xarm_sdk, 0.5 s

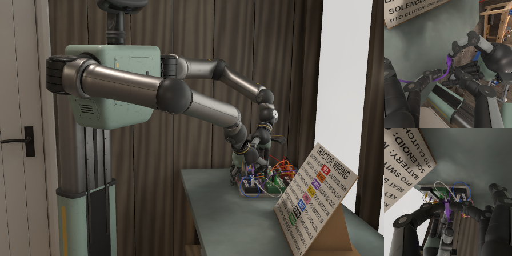R 440 304 148, 0 64 -77, -91 -32 -27, 5, tips 0 -14 129, 23 80 144, 0 9 131, -23 80 144. L 422 342 182, 9 -76 -64, -1 -64 77, 22, tips 0 21 145, 23 -101 131, 0 -19 147, -23 -103 129. Base. Camera 1073 -1072 606, -54 82 -19, 84 55 1
right.set_servo_cartesian([440.1, 303.6, 148.3, -160.6, 35.5, -59.1])
right.set_gripper_position(36)
right.move_thumb(0.0, -14.1, 128.6)
right.move_index(23.0, 79.8, 143.8)
right.move_middle(0.0, 8.9, 130.6)
right.move_ring(-23.0, 79.9, 144.0)
left.set_servo_cartesian([422.2, 342.3, 181.6, 129.9, -3.6, 3.9])
left.set_gripper_position(145)
left.move_thumb(0.0, 20.6, 145.1)
left.move_index(23.0, -101.1, 130.6)
left.move_middle(0.0, -18.6, 147.0)
left.move_ring(-23.0, -102.6, 129.1)
base.move(0.0, 0.0, 0.0)

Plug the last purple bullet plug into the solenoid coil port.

right.set_servo_cartesian([440.5, 303.6, 148.2, -160.6, 35.6, -59.1])
right.set_gripper_position(0)
right.move_thumb(0.0, -11.0, 126.6)
right.move_index(23.0, 79.9, 143.7)
right.move_middle(0.0, 3.0, 127.7)
right.move_ring(-23.0, 80.0, 143.9)
left.set_servo_cartesian([435.1, 321.1, 162.5, 130.1, -5.3, 1.5])
left.move_thumb(0.0, 20.4, 145.2)
left.move_index(23.0, -103.5, 128.4)
left.move_middle(0.0, -18.3, 146.9)
left.move_ring(-23.0, -102.5, 129.2)
